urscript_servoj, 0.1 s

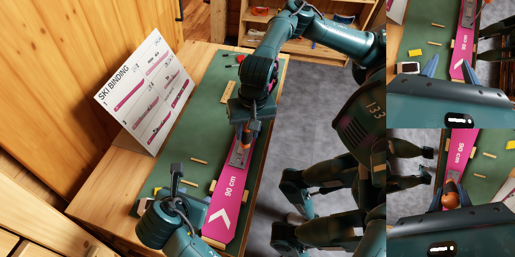R joints 110 -5 -88 79 -70 93 -32, 381 117 214, -1 2 -100, 89 45 0, 33. L joints 80 68 -68 86 -58 91 -71, 462 316 168, -2 -62 -79, -100 4 0, 56. Torso joints 360. Base. Camera 338 536 745, 28 -57 -77, -93 -36 -7
servoj([1.9234, -0.0872, -1.5279, 1.3751, -1.2194, 1.6312, -0.5584]) # right
rq_move(179) # right
servoj([1.3881, 1.1928, -1.1796, 1.5090, -1.0137, 1.5877, -1.2359]) # left
rq_move(125) # left
set_torso([0.360])
set_base([0.000, 0.000, 0.0000])

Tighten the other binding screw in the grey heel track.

servoj([1.9702, -0.0854, -1.5907, 1.3812, -1.1697, 1.5750, -0.0953]) # right
rq_move(255) # right
servoj([1.3882, 1.1915, -1.1797, 1.5064, -1.0140, 1.5882, -1.2371]) # left
set_base([0.000, 0.000, -0.0001])
